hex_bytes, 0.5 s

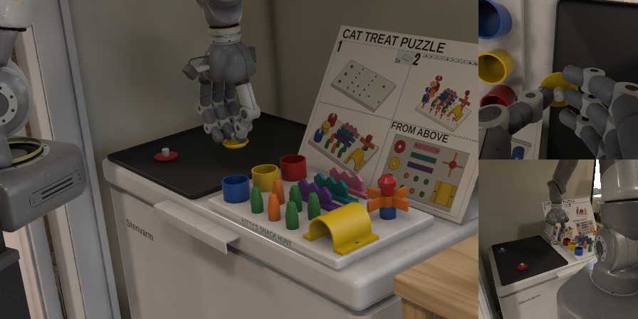R -55 482 1477, 0 100 0, -62 0 78, 11, tips 0 -17 175, 30 13 177, 0 17 178, -30 13 177. Base. Camera 591, -3 35 94, 100 9 0

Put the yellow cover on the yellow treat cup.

89F3668658057EA85EFFF800800800800800800800800800800800800800800800
